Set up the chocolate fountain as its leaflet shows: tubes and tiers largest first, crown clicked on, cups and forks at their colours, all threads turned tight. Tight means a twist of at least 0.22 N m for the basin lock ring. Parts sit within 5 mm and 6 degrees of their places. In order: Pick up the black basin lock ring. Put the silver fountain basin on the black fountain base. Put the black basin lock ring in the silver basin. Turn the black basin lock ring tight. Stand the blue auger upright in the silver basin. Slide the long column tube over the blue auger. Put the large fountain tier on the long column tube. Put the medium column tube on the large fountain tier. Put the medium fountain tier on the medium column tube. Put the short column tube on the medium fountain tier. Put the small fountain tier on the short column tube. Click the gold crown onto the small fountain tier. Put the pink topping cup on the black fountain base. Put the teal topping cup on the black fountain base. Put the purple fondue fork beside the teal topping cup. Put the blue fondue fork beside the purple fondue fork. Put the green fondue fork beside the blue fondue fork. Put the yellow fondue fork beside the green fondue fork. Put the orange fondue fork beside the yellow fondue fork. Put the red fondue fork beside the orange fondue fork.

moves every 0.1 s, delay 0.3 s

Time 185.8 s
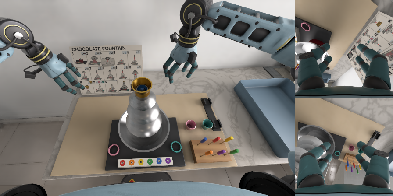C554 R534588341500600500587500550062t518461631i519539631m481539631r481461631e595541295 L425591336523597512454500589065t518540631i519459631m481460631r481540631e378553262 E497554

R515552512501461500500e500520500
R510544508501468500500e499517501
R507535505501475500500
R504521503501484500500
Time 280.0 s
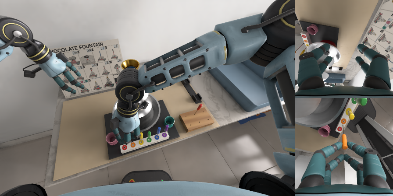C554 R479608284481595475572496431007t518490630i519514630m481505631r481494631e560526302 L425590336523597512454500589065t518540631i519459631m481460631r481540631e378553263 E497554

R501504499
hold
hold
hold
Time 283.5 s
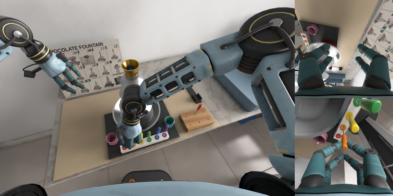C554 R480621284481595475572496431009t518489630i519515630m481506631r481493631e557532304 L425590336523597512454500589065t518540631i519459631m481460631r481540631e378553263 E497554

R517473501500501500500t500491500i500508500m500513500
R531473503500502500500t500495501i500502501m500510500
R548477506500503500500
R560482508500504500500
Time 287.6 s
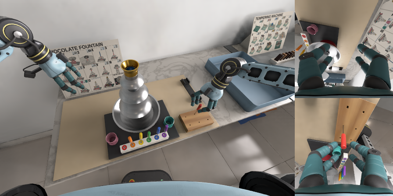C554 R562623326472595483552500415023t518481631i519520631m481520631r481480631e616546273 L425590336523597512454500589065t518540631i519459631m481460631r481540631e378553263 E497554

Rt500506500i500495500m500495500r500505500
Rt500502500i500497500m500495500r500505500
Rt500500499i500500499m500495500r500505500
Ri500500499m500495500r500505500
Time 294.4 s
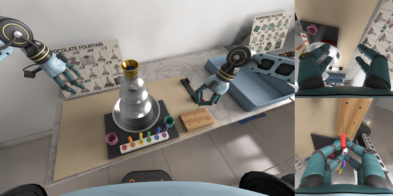C554 R561609324472595483553501415007t518487630i519511631m481506630r481495630e618544270 L425590336523597512454500589065t518540631i519459631m481460631r481540631e378553263 E497554

R452461478499497500500
R447463476499497501500
R445465475499497501500
R444466474499497501500
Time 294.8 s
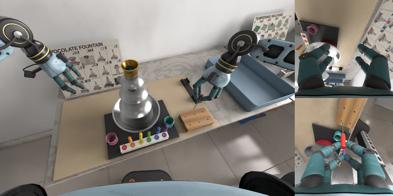C554 R550595320473595482555500417007t518487630i519510631m481506630r481495630e616538273 L425590336523597512454500589065t518540631i519459631m481460631r481540631e378553263 E497554

R444466474499497501500e474475522
R443466474499497501500e470473522
R443466474499497501500e467472521
R443466473499497501500
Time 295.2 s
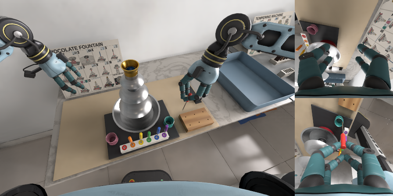C554 R532584312474595481558499419007t518487630i519511631m481506630r481495630e609532279 L425590336523597512454500589065t518540631i519459631m481460631r481540631e378553263 E497554

R443466474499497502500
R444466474499497502500
R443468474499497502500
R442470473499497501500
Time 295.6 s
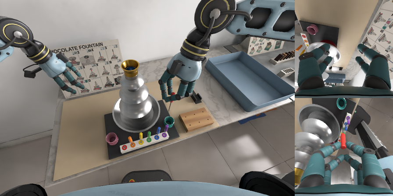C554 R513572304475595479561499421007t518487630i519511631m481506630r481495630e598522286 L425590336523597512454500589065t518540631i519459631m481460631r481540631e378553263 E497554

R440477472499496501500e448478511
R439488472499496502500
R443507474499495502500
R450527477499495502500
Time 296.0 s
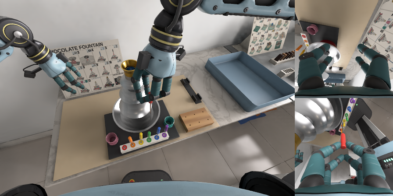C554 R494562296476594478564498423007t518487630i519511631m481506630r481495630e582514291 L425590336523597512454500589065t518540631i519459631m481460631r481540631e378553263 E497554

R462546482500496502500
R474558488500496502500
R484565492500497502500
R489567494500497502500
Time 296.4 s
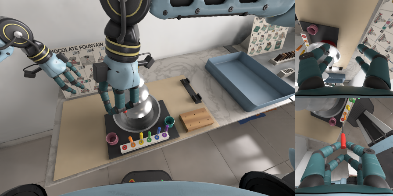C554 R477569288477594476568498427007t518487630i519511631m481506630r481495630e566513295 L425590336523597512454500589065t518540631i519459631m481460631r481540631e379553263 E497554

R492565495500497501500e482523512
R493561495500497501500e482522510
R495553496
R496543497
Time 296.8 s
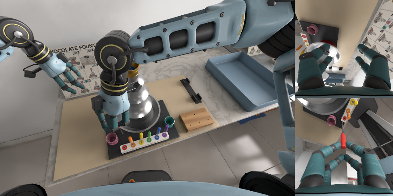C554 R472590286477594474571498430007t518487630i519511631m481506630r481495630e559521300 L425590336523597512454500589065t518540631i519459631m481460631r481540631e378553263 E497554

R499529498
hold
hold
R501501499
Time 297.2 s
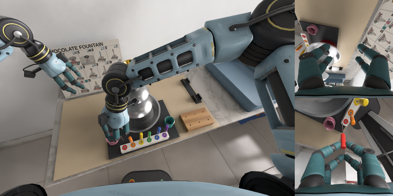C554 R470605285477594473573498431007t518487630i519511631m481506630r481495630e554527302 L425590336523597512454500589065t518540631i519459631m481460631r481540631e379553263 E497554

hold
hold
R502503494499499500500
R503505489
R503508487498500500500
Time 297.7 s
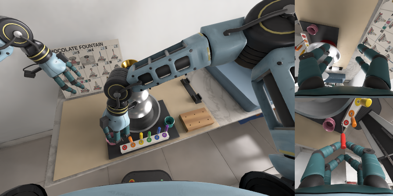C554 R470607285477594474572499431007t518487630i519511631m481506630r481495630e554527302 L425590336523597512454500589065t518540631i519459631m481460631r481540631e378553263 E497554

R502508488
R502509492
R502509495
hold
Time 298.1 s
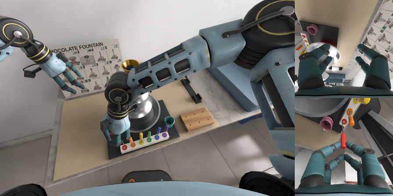C554 R470609282477593472573497431007t518487630i519511631m481506630r481495630e553528302 L425590336523597512454500589065t518540631i519459631m481460631r481540631e378553263 E497554

R501503498
hold
R501500499
hold
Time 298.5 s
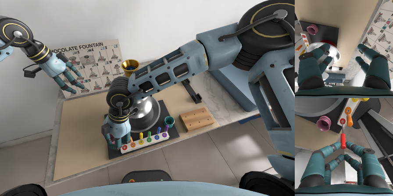C554 R470611281477593472573497431007t518487630i519511631m481506630r481495630e553529302 L425590336523597512454500589065t518540631i519459631m481460631r481540631e378553263 E497554

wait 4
R502500499
hold
hold
hold
R501499499
hold
R501499498
